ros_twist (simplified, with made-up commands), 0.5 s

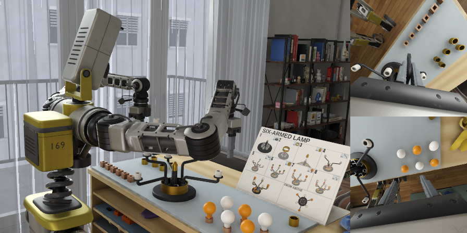R 390 -350 267, 0 0 -100, 3 -100 0, 60. L 383 144 234, -1 2 -100, 89 46 0, 11. Base. Camera -500 -1215 613, 61 77 -18, 79 -62 3

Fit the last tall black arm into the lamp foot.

right_twist: {linear: {x: 0.000, y: 0.000, z: 0.000}, angular: {x: 0.00, y: 0.00, z: 0.00}}
right_gripper: {position: 0.060}
left_twist: {linear: {x: 0.023, y: -0.231, z: 0.046}, angular: {x: -0.03, y: 0.00, z: -0.94}}
left_gripper: {position: 0.000}
cmd_vel: {linear: {x: 0.000, y: 0.000}, angular: {z: 0.000}}
